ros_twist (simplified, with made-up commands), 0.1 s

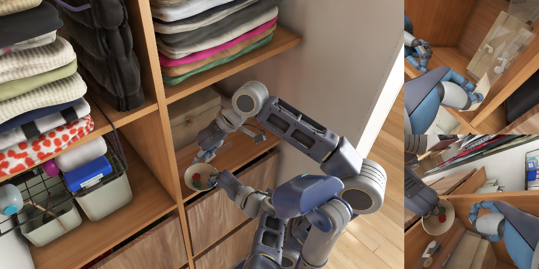R 450 -41 165, 39 -16 -91, 10 99 -13, 0, tips 28 65 79, 24 93 102, 4 34 53, -8 32 49. L 426 -40 37, 71 20 -68, -68 -7 -73, 0, tips 14 -32 104, 17 -45 106, 4 -41 103, -11 -40 102. Camera -35 292 804, 60 -39 -70, -58 -81 -5

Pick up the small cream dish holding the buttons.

right_twist: {linear: {x: -0.010, y: -0.009, z: 0.000}, angular: {x: 0.00, y: 0.01, z: 0.09}}
right_gripper: {position: 0.000}
right_thumb: {thumb_x: 0.000, thumb_y: 0.000, thumb_z: 0.000}
right_index: {index_x: 0.000, index_y: 0.000, index_z: 0.000}
right_middle: {middle_x: 0.000, middle_y: 0.000, middle_z: 0.000}
right_ring: {ring_x: 0.000, ring_y: 0.000, ring_z: 0.000}
left_twist: {linear: {x: -0.025, y: 0.016, z: 0.120}, angular: {x: 0.03, y: -0.20, z: -0.26}}
left_gripper: {position: 0.000}
left_thumb: {thumb_x: -0.001, thumb_y: -0.027, thumb_z: -0.019}
left_index: {index_x: -0.002, index_y: 0.018, index_z: -0.009}
left_middle: {middle_x: 0.000, middle_y: 0.000, middle_z: 0.000}
left_ring: {ring_x: 0.000, ring_y: 0.000, ring_z: 0.000}
